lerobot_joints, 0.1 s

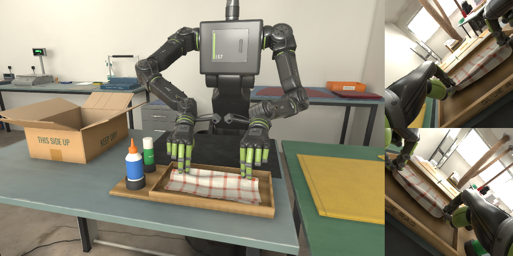R joints 64 21 -96 72 2 -46 86, 651 -66 38, 39 0 -92, 91 17 39, 1, tips 15 34 125, 25 49 125, 6 52 126, -10 42 56, -22 42 51. L joints 33 14 -36 76 -3 -41 33, 655 116 44, 42 -1 -91, -90 16 -41, 0, tips 15 -33 125, 24 -47 125, 6 -49 125, -10 -43 56, -22 -42 51. Torso joints 427. Base. Camera 1274 119 373, -92 -23 -31, -24 97 -1
{"right_j1.pos": 64.3, "right_j2.pos": 20.9, "right_j3.pos": -95.6, "right_j4.pos": 72.4, "right_j5.pos": 2.5, "right_j6.pos": -45.6, "right_j7.pos": 85.9, "right_grip.pos": 2, "right_thumb_x.pos": 14.6, "right_thumb_y.pos": 34.5, "right_thumb_z.pos": 124.8, "right_index_x.pos": 25.2, "right_index_y.pos": 49.4, "right_index_z.pos": 125.5, "right_middle_x.pos": 6.4, "right_middle_y.pos": 52.4, "right_middle_z.pos": 126.0, "right_ring_x.pos": -9.8, "right_ring_y.pos": 42.4, "right_ring_z.pos": 55.9, "right_little_x.pos": -21.8, "right_little_y.pos": 41.8, "right_little_z.pos": 50.7, "left_j1.pos": 32.5, "left_j2.pos": 14.2, "left_j3.pos": -36.2, "left_j4.pos": 75.7, "left_j5.pos": -2.9, "left_j6.pos": -41.0, "left_j7.pos": 33.0, "left_grip.pos": 0, "left_thumb_x.pos": 14.7, "left_thumb_y.pos": -33.4, "left_thumb_z.pos": 125.2, "left_index_x.pos": 24.0, "left_index_y.pos": -47.1, "left_index_z.pos": 124.6, "left_middle_x.pos": 5.8, "left_middle_y.pos": -48.7, "left_middle_z.pos": 125.1, "left_ring_x.pos": -10.4, "left_ring_y.pos": -43.3, "left_ring_z.pos": 56.0, "left_little_x.pos": -21.9, "left_little_y.pos": -41.8, "left_little_z.pos": 50.6, "t1.pos": 427.0, "forward.pos": 0.0, "left.pos": 0.0, "turn_left.pos": 0.0}

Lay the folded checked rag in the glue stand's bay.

{"right_j1.pos": 64.3, "right_j2.pos": 20.9, "right_j3.pos": -95.5, "right_j4.pos": 72.5, "right_j5.pos": 2.1, "right_j6.pos": -45.6, "right_j7.pos": 86.1, "right_grip.pos": 0, "right_thumb_x.pos": 16.6, "right_thumb_y.pos": 49.7, "right_thumb_z.pos": 120.3, "right_index_x.pos": 22.1, "right_index_y.pos": 43.0, "right_index_z.pos": 123.1, "right_middle_x.pos": 5.5, "right_middle_y.pos": 45.3, "right_middle_z.pos": 122.3, "right_ring_x.pos": -9.8, "right_ring_y.pos": 42.4, "right_ring_z.pos": 55.9, "right_little_x.pos": -21.4, "right_little_y.pos": 41.5, "right_little_z.pos": 50.9, "left_j1.pos": 32.5, "left_j2.pos": 14.2, "left_j3.pos": -36.2, "left_j4.pos": 75.8, "left_j5.pos": -2.9, "left_j6.pos": -41.1, "left_j7.pos": 33.0, "left_grip.pos": 0, "left_thumb_x.pos": 16.2, "left_thumb_y.pos": -49.4, "left_thumb_z.pos": 120.5, "left_index_x.pos": 21.9, "left_index_y.pos": -42.7, "left_index_z.pos": 122.9, "left_middle_x.pos": 5.6, "left_middle_y.pos": -44.3, "left_middle_z.pos": 122.5, "left_ring_x.pos": -10.2, "left_ring_y.pos": -43.2, "left_ring_z.pos": 55.9, "left_little_x.pos": -21.4, "left_little_y.pos": -41.6, "left_little_z.pos": 50.8, "t1.pos": 427.0, "forward.pos": 0.0, "left.pos": 0.2, "turn_left.pos": 0.0}
